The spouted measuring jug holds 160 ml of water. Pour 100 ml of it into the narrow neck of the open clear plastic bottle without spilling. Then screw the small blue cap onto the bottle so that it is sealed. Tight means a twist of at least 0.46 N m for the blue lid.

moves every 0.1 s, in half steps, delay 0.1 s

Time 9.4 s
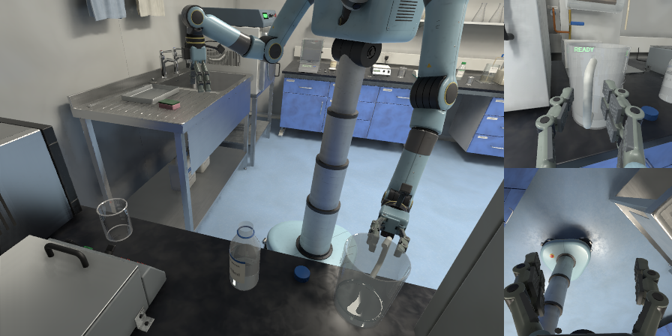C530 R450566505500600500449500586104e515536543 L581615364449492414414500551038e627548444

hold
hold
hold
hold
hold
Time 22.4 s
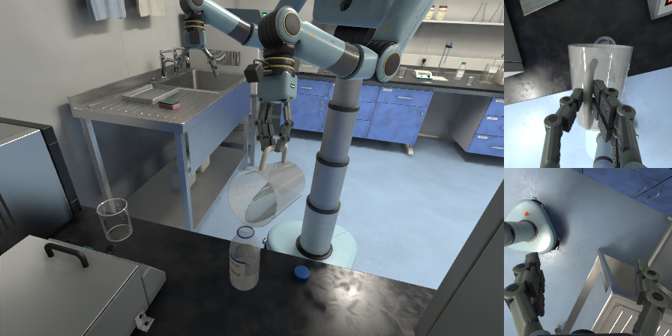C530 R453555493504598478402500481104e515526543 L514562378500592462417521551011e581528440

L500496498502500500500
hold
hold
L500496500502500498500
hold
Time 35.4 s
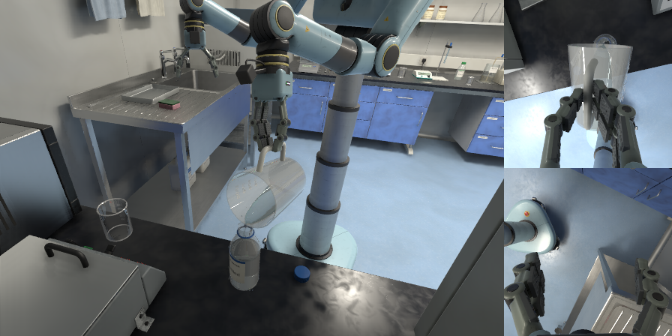C530 R453555493504598478402500481104e515526543 L512561376504595468417521552011e577524434

L500498500
hold
hold
hold
hold
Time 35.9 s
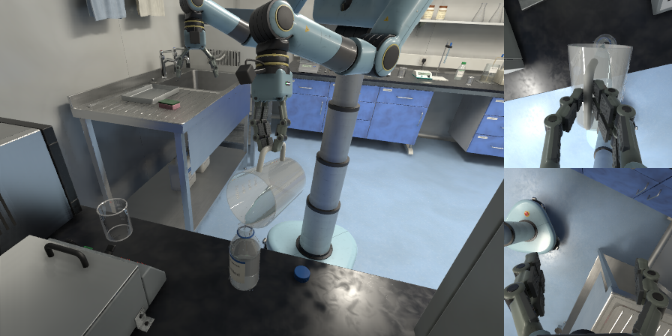C530 R453555493504598478402500481104e515526543 L512561376504595468417521552011e577524434

hold
hold
hold
hold
hold
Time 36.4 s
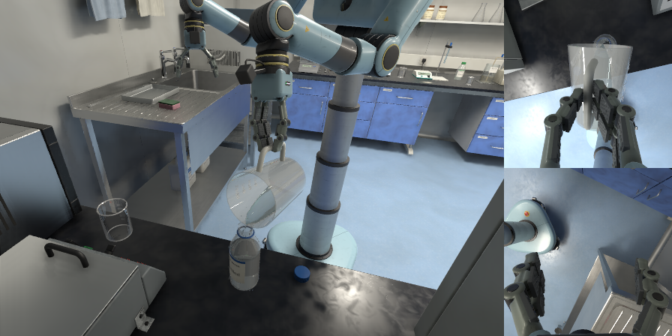C530 R453555493504598478402500481104e515526543 L512561376504595468417521552011e577524434

hold
hold
hold
hold
L500498500502500498500
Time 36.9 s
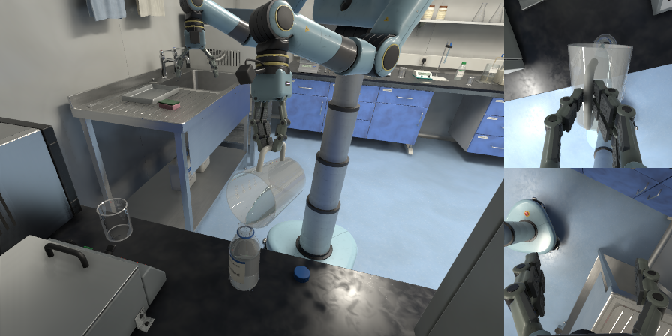C530 R453555493504598478402500481104e515526543 L512561376504595468417521552011e577524434

hold
hold
hold
L502498500
L500496500
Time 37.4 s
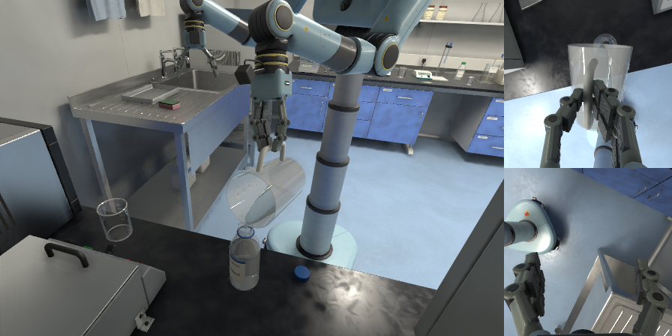C530 R453555493504598478402500481104e515526543 L512561376505595469417521552011e576524434

hold
hold
hold
hold
hold
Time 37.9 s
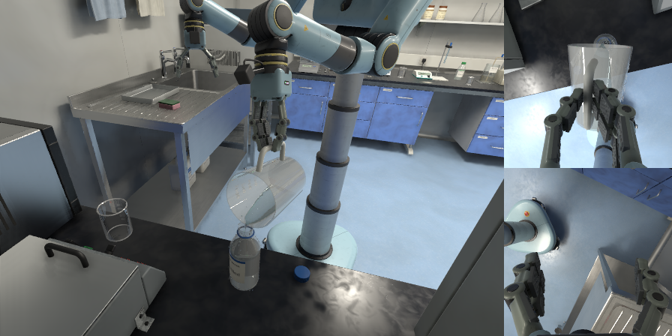C530 R453555493504598478402500481104e515526543 L512561376505595469417521552011e576523434

hold
hold
hold
hold
hold
